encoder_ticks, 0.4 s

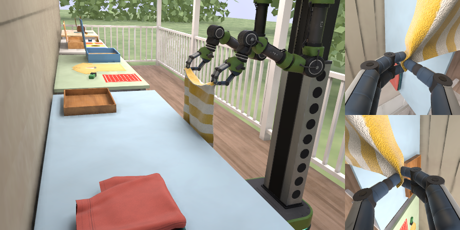R joints -11 -9 125 -3 -101 10, 519 -167 291, 82 -1 -58, 58 0 82, 0, tips 0 -10 144, 12 3 146, -12 3 146. L joints -9 -9 125 -2 -101 8, 522 169 291, 81 -1 -58, -58 1 -81, 0, tips 0 10 144, 12 -3 146, -12 -1 145. Torso joints 797. Base. Camera 1130 1373 598, -30 -89 -34, -95 31 4
1927,1941,3472,2013,897,2163,0,0,-10,144,12,3,146,-12,3,146,1940,1946,3468,2022,893,2140,0,0,10,144,12,-3,146,-12,-1,145,797,0,0,2048

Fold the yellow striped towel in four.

1951,2030,3410,2021,857,2140,0,0,21,123,12,-22,130,-12,-22,130,1960,2033,3404,2027,860,2124,0,0,-20,124,12,22,131,-12,23,130,797,0,0,2048
